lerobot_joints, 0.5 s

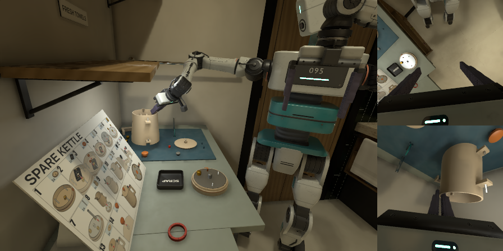R joints 27 97 -45 109 48 -102 126, 266 -688 988, -26 -74 -62, 95 -33 0, 7. L joints 110 3 -84 74 -72 102 -106, 439 -37 1138, 0 0 -100, 0 100 0, 128. Torso joints 395. Base. Camera 1043 -163 1261, -86 -36 -35, -40 91 5
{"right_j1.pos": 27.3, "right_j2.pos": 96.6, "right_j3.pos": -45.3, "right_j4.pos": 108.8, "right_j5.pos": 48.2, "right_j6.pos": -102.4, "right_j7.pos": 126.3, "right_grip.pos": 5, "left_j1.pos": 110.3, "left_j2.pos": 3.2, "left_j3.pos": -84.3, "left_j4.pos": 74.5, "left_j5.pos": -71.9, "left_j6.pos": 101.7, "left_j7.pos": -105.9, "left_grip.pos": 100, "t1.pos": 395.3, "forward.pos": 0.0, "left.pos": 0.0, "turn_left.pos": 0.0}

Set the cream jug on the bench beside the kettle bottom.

{"right_j1.pos": 30.1, "right_j2.pos": 88.6, "right_j3.pos": -38.7, "right_j4.pos": 125.4, "right_j5.pos": 36.6, "right_j6.pos": -105.1, "right_j7.pos": 111.2, "right_grip.pos": 0, "left_j1.pos": 110.3, "left_j2.pos": 3.3, "left_j3.pos": -84.3, "left_j4.pos": 74.5, "left_j5.pos": -72.0, "left_j6.pos": 101.6, "left_j7.pos": -105.9, "left_grip.pos": 100, "t1.pos": 395.4, "forward.pos": 0.0, "left.pos": 0.0, "turn_left.pos": 0.0}
